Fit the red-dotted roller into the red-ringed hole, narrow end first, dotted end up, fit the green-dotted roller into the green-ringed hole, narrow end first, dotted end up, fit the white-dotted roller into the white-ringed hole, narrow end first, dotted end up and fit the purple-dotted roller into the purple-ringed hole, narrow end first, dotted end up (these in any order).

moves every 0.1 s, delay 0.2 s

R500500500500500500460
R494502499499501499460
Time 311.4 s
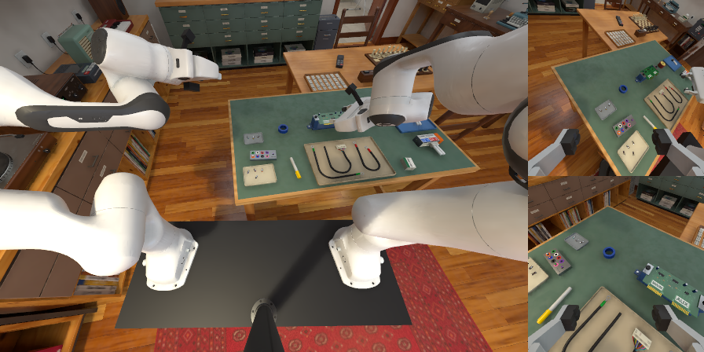C557 R575620401442556559569496572080e589527278 L454582401557555561582468452080e351550287

R485504498497501498460
R472507497496502497500
R462510496494503496460
R455513495493503495471
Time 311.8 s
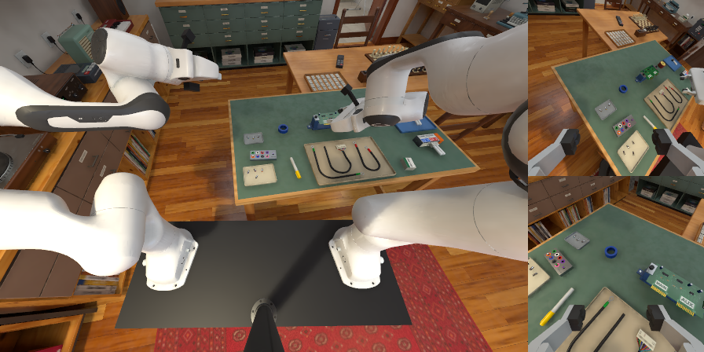C557 R571621401444559558570497571057e588527278 L454582401557555561582468452080e352550288

R452514495494503495500
R452516495494503495500
R452517494493503495500
R452519494494503495500
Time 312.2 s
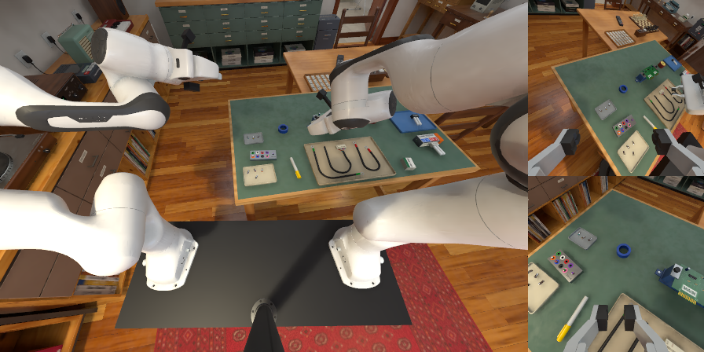C557 R551627399451568555573498568017e585526283 L454582401557555561582468452080e352550287

R453520494494502495500
R454523495493502495500
R456526495494503496500
R459529496494503496500
